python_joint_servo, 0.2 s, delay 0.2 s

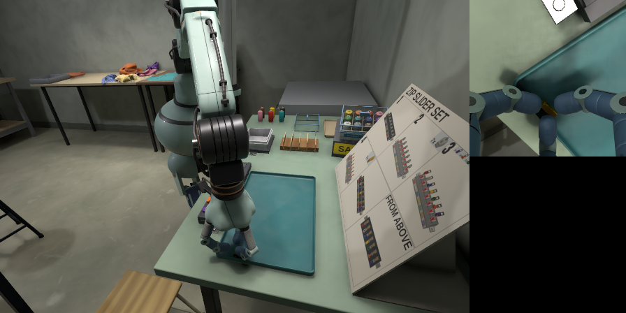R joints 21 55 71 3 47 -89, 562 -228 19, 0 0 -100, 41 91 0, 16, tips 0 -16 132, 13 8 133, -14 8 133. Torso joints 288. Base. Camera 878 -403 433, -75 46 -48, 56 82 -8
arm.servo_j([0.370, 0.966, 1.241, 0.056, 0.822, -1.550])
arm.gripper.move(0.016)
arm.move_thumb(0.000, -0.016, 0.132)
arm.move_index(0.013, 0.008, 0.133)
arm.move_middle(-0.014, 0.008, 0.133)
torso.move(0.288)
base.move(0.000, 0.000, 0.000)

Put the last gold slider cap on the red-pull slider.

arm.servo_j([0.370, 0.978, 1.240, 0.057, 0.810, -1.551])
arm.gripper.move(0.015)
arm.move_thumb(0.000, -0.015, 0.132)
arm.move_index(0.014, 0.008, 0.133)
arm.move_middle(-0.014, 0.008, 0.132)
